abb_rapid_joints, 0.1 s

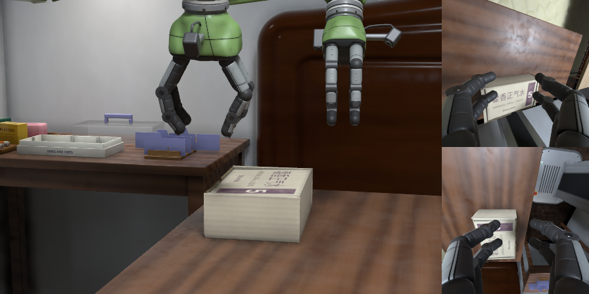R joints -32 -28 83 50 146 129 -17, 389 56 172, -6 19 -98, -99 -11 4, 48, tips 18 -32 146, 18 32 147, -18 32 147, -18 -32 146. L joints 21 4 67 27 72 -129 126, 553 262 173, 5 -44 -90, 9 -89 44, 64, tips 18 40 147, 18 -40 146, -18 -40 147, -18 40 146. Torso joints 779. Base. Camera 661 -846 286, -26 95 -16, 96 27 0
T_ROB_R: MoveAbsJ [-32.3,-28.1,83.5,50.3,145.6,128.5,-16.9], vmax, fine, tool0;
T_ROB_R: g_MoveTo 47.9;
T_ROB_R: Set_thumb [18.3,-32.0,146.3];
T_ROB_R: Set_index [18.4,31.9,146.6];
T_ROB_R: Set_middle [-18.4,31.8,146.7];
T_ROB_R: Set_ring [-18.4,-31.8,146.5];
T_ROB_L: MoveAbsJ [20.7,3.8,66.9,26.7,72.0,-128.6,125.6], vmax, fine, tool0;
T_ROB_L: g_MoveTo 63.9;
T_ROB_L: Set_thumb [18.3,39.9,146.7];
T_ROB_L: Set_index [18.4,-40.0,146.2];
T_ROB_L: Set_middle [-18.4,-39.8,146.6];
T_ROB_L: Set_ring [-18.4,39.8,146.4];
Set_torso [779.1];
Set_base [0.0,0.0,0.0];

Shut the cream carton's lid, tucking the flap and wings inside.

T_ROB_R: MoveAbsJ [-30.9,-28.7,83.0,53.3,142.6,133.1,-20.8], vmax, fine, tool0;
T_ROB_R: g_MoveTo 48.2;
T_ROB_R: Set_thumb [18.3,-31.5,146.3];
T_ROB_R: Set_index [18.4,31.5,146.6];
T_ROB_R: Set_middle [-18.4,31.6,146.7];
T_ROB_R: Set_ring [-18.4,-32.5,146.2];
T_ROB_L: MoveAbsJ [22.4,5.0,68.4,24.8,73.9,-131.7,126.5], vmax, fine, tool0;
T_ROB_L: g_MoveTo 63.7;
T_ROB_L: Set_thumb [18.3,40.1,146.8];
T_ROB_L: Set_index [18.4,-40.1,146.1];
T_ROB_L: Set_middle [-18.4,-39.5,147.1];
T_ROB_L: Set_ring [-18.4,39.9,146.4];
Set_base [-0.1,-0.2,0.0];
